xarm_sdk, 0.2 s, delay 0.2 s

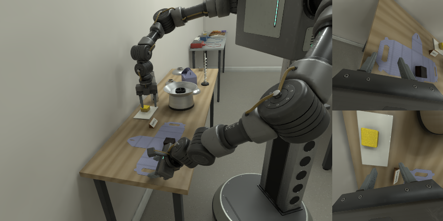R 551 -318 82, 0 0 -100, -98 20 0, 61. L 610 124 33, 46 -60 -66, -50 -78 37, 60. Base. Camera 664 738 576, -17 -87 -45, -97 23 -9
right.set_servo_cartesian([550.9, -318.2, 82.0, 180.0, 0.1, -101.6])
right.set_gripper_position(472)
left.set_servo_cartesian([610.3, 124.1, 32.5, 150.2, -41.0, -11.7])
left.set_gripper_position(462)
base.move(0.0, 0.0, 0.0)

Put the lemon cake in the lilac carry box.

right.set_servo_cartesian([561.3, -404.9, 85.0, 179.9, 0.2, -122.2])
left.set_servo_cartesian([610.6, 124.2, 32.8, 150.2, -41.0, -11.7])
base.move(-0.2, 0.0, 0.0)
